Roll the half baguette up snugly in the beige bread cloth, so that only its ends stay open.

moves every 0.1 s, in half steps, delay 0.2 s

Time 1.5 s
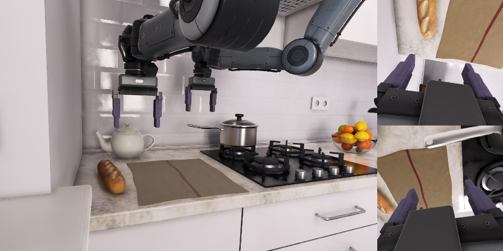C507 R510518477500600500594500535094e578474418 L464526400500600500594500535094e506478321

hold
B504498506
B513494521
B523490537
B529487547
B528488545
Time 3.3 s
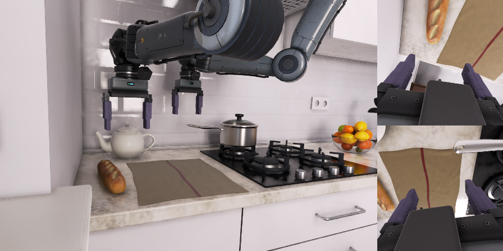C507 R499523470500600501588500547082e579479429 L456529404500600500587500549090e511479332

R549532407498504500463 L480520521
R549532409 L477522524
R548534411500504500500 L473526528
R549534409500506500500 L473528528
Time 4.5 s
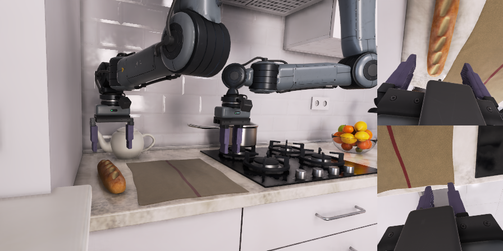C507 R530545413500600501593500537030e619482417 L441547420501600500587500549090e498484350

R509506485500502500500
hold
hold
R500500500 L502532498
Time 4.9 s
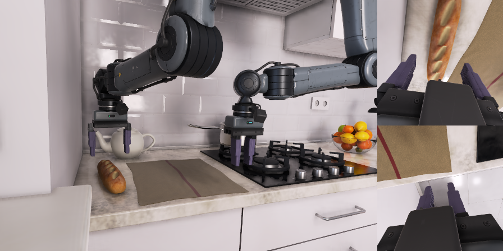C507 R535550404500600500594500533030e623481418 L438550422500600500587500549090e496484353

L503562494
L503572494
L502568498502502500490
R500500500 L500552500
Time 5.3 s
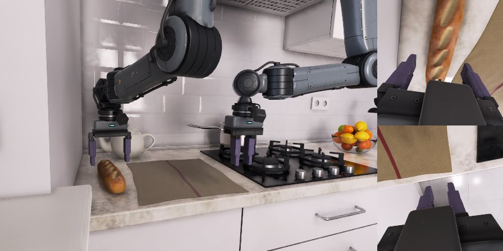C507 R535550404500600500594500533030e623481417 L439559421500600500587500549090e495484354

L500532500
L500514500
hold
hold
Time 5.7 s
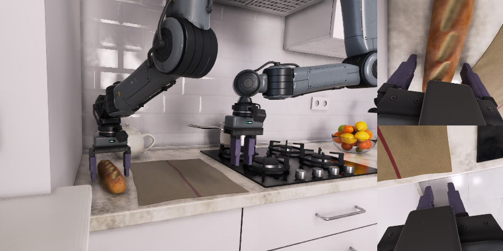C507 R535550404500600500594500533030e623481417 L439569421500600500588499548081e494484356

L500500500500500500475
hold
hold
hold
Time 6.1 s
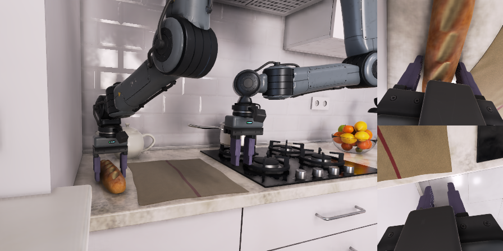C507 R535550404500600500594500533030e623481417 L439569421500600500588500548062e494484356

hold
hold
L517464505500506500494
L541432511500516500500
L568446518498532500500
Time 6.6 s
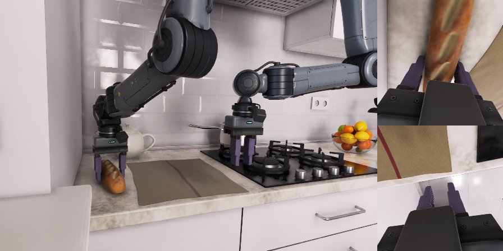C507 R535550404500600500594500533030e623481417 L440566422500600501589500546060e495484355

L586474521498546500500
L588490522500554500500
L582496521500556500500
L570496519500558500500
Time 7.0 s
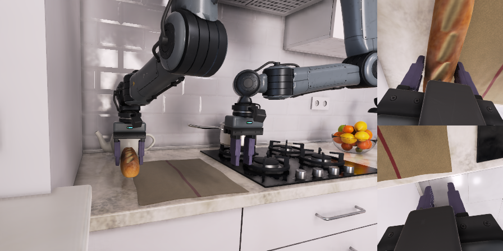C507 R535550404500600500594500533030e623481417 L455558426500600500598500522059e497484349

L560498517500558498500
L554500514500558498500
L550500513500558498500
L547502512500558500500
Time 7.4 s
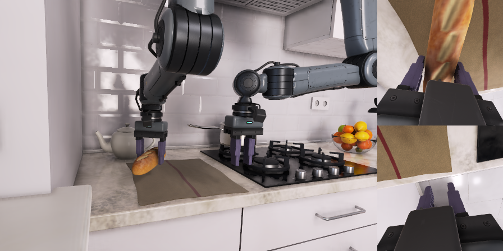C507 R535550404500600500594500533030e623481417 L472558430500600500596500472059e495483345

L545502512500556500500
L545500512500556500500
L547500512500558498500
L547504512500558498500
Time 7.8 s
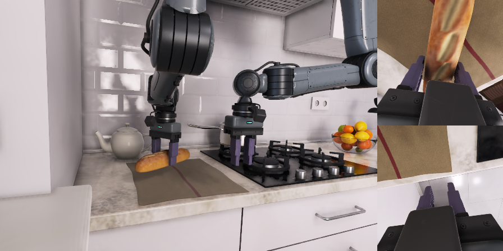C507 R535550404500600500594500533030e623481417 L481558432499600500578500437059e492483345

L547510512500556500500
L539532511500546500500
L529552507500536498500
L514544502500520498500
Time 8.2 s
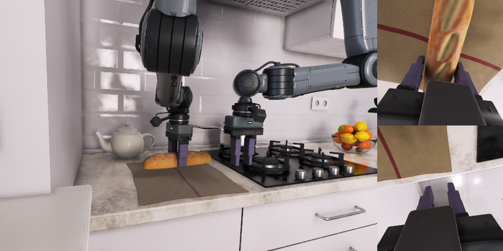C507 R535550404500600500594500533030e623481417 L491561435499600500544500410059e488483348

L504524501500506500521
L500510502
hold
hold
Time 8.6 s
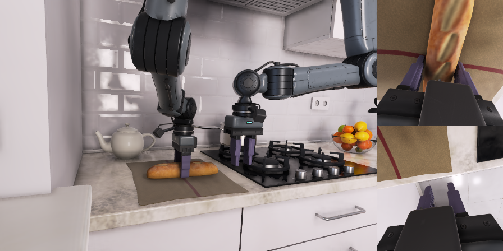C507 R535550404500600500594500533030e623481418 L494569435500600499532500405059e484483353

hold
hold
L500494498
L500462498
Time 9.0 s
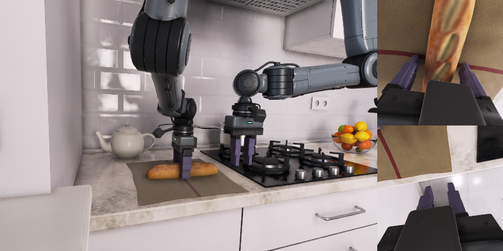C507 R535550404500600500594500533030e623481417 L494569436500600500532500405080e484483353

L499428496500496500460
L495424481500480500460
L491438460500462500460
L485468438500444500460
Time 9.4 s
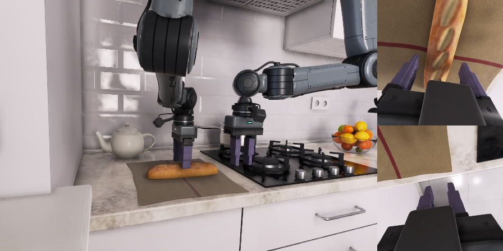C507 R535550404500600500594500533030e623481417 L493558435500600500535500406080e487483350

R500502500 L481496425500432500469
R494516501 L480508419500428500500
R490530500 L480510419500426500500
R490534498500502500500 L480508419498426500500
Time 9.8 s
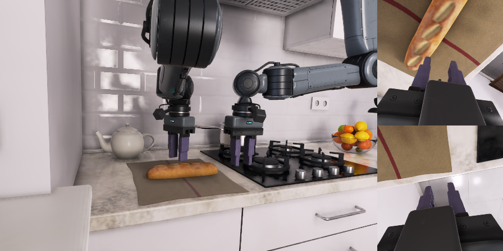C507 R535551404500600500594500533030e622481416 L489553418500600500577500436030e495480331

R494536501 L482510422498428500500
R496536501 L483518424500428500500
R498536500 L480528421500428502500
R500536500 L481546423500428502500e555474467
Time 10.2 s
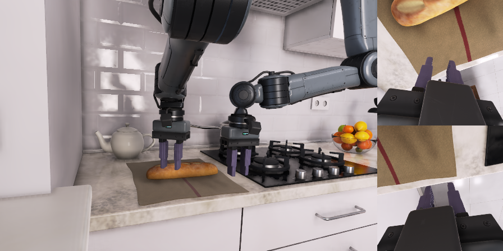C507 R533558404500600500595500533030e620482413 L486555403501600500598499480030e499476319

R500536500 L484562430500434500500e565482489
R502536502 L492558456500460500500e538494503
R498536500 L495544485
R498528502 L498530500
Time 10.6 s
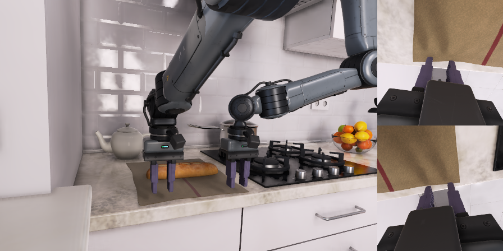C507 R533566404500600500595500533030e618482410 L482566387501600500595499531030e511471312

R502520500 L502520502
hold
hold
R498508498500500500490 L508508501500500500490
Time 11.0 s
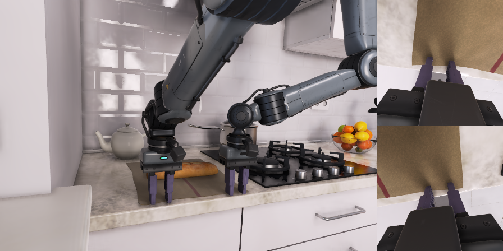C507 R532571404500600500595500532030e616482409 L481571387500600500595500533030e512471314

R492506497500500500490 L513506504500500500490
R489506496498500500490 L518506503498502500490
R489504494 L516506503498502500490
R491504494 L512506502500500500490
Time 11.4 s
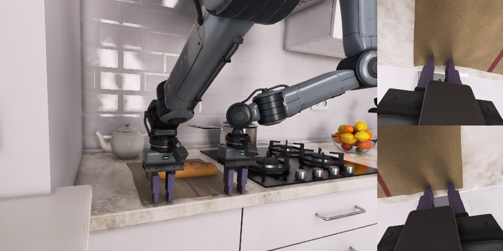C507 R531571404500600500595500532030e614483408 L483571388500600500594500533019e511472313

R494506497500500500490 L510506500500500498493
R498506498500500500490 L508506499498502498495
R502506500500500500494
R502506500500500500495
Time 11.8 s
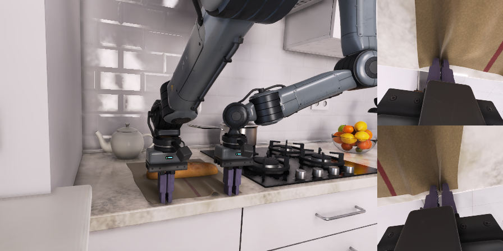C507 R529571403500600500595500532011e613483408 L485571388500600500594500533003e511472313

L504506499500500500500
hold
hold
hold
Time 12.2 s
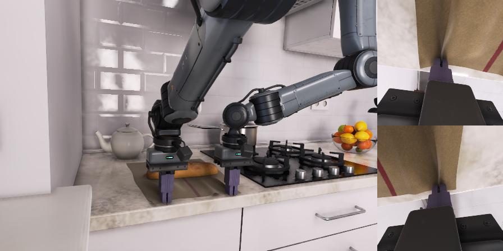C507 R529571403499600500595500532003e613483408 L485571388499600500594500533003e511472313

hold
R510480477 L513480474
R518452455 L521454451
R521440441 L523440441
R514438454 L516438456
R500436498 L500436498
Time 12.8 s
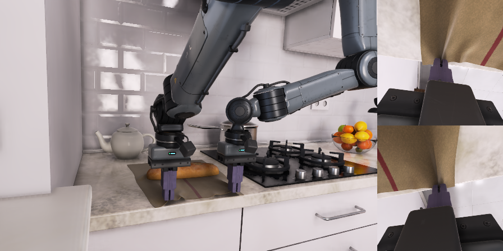C507 R532564396499600500595500532003e616482411 L488564381500600500594500533002e513465304

R486434542 L484434542
R477436569 L475436571
R475442573 L475442573
R474460577 L474460577
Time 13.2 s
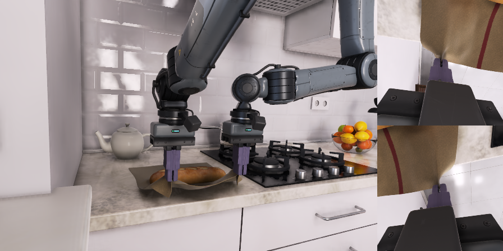C507 R531551397499600500595501532003e617482417 L487551381500600500594500533002e512463301

R470480586 L470478586
R468498590 L469496592
R468512588 L470512588
R471532580 L473532583
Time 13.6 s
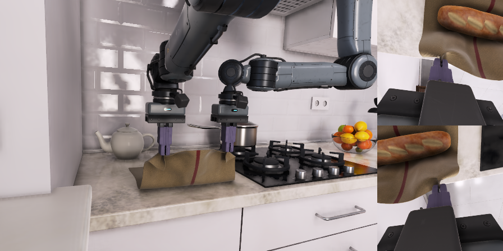C507 R525542414500600500595500532003e615483417 L481542399500600500595500533002e506472313

R475550573 L474550575
R478566565 L478564565
R482568554502498500517 L481566551500500500517
R490542531 L489542528
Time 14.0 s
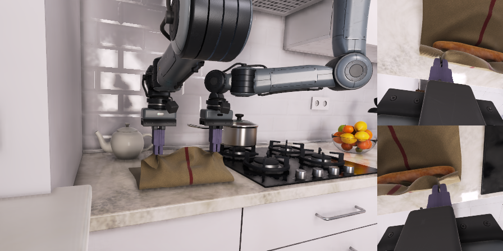C507 R519549432500600499595500532003e606484413 L475549417500600500595500533002e501481332

R498514510 L496514509
R500502498
hold
hold
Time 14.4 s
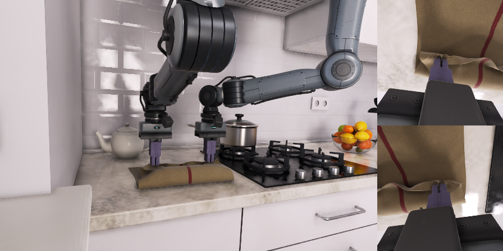C507 R517558440500600500594500533017e600484412 L472558425500600499595500533003e500483341

R499502504 L500502502
R496516522 L491516519
R493526541500496500510 L479526537500506500510
R491516551500466500500 L476514544502534500500
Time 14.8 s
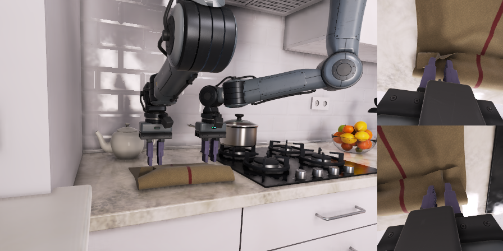C507 R517558440500600500594500533020e600484412 L472558425500600500595500533019e500483341

R492500547500434500500 L480500541500566500500
R492490533500420500500 L486490530500580500500
R492484523500418500500 L492484523500580500500
R494482513500418500500 L498484514500580500500
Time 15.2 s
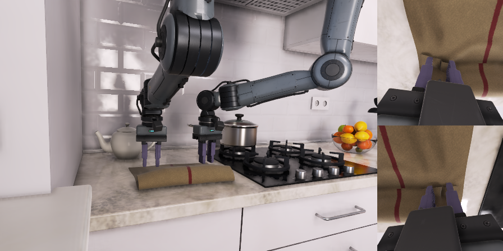C507 R515561451500600500578500563030e595483417 L468561434500600500600500499029e494484351

R496482511500418500500 L499482514500580500500
R496482511500420500500 L500482512500580500500
R494482511500420500500 L499482514500582498500
R494482509498420500500 L500482512500582498500
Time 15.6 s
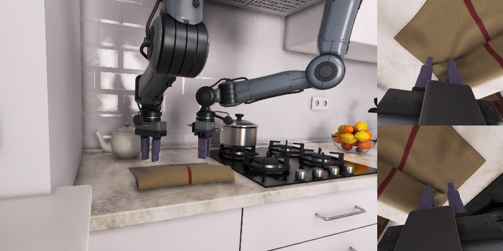C507 R513558453500600500533500594030e595483421 L467558437499600500585500447029e490484353

R494484509498426500500 L502482513500574500500
R497490506500456500500 L501490506500546500500
R500498502500486500500 L500498502
hold
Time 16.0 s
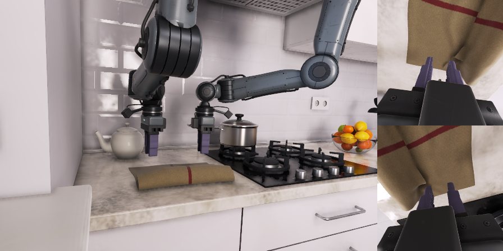C507 R512554456500600500473500596030e593483424 L467554440500600500539500408029e487483357

R500500500
R497502506 L497502506
R481518529500498500500 L492516531500498500500
R464534554500496500500 L488534557500496500500
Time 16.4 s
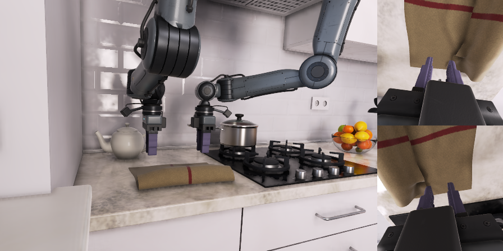C507 R512553456500600500467500594030e593483424 L467553441500600500532500405029e487483358

R458548562 L484550564500496500500
R470558545500498500500 L488560547500496500500
R486554522 L494554521
R497542508 L499542506
